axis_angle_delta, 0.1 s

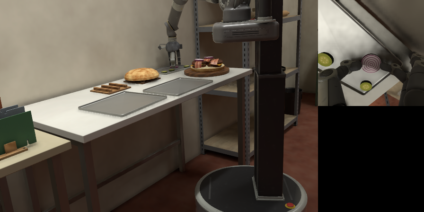R 453 -598 862, 0 0 -100, 5 -100 0, 45, tips 0 -35 158, 30 108 169, 0 33 160, -30 108 169. Base. Camera 135 1706 1252, 18 -94 -28, -98 -17 -8

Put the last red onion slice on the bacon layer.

position: 0.0 0.1 0.0; rotation: 1.00 0.03 -0.08 0.6; gripper: 3.0; thumb: 0.0 0.2 0.0; index: 0.0 0.2 -0.1; middle: 0.0 -0.2 -0.1; ring: 0.0 0.3 -0.1
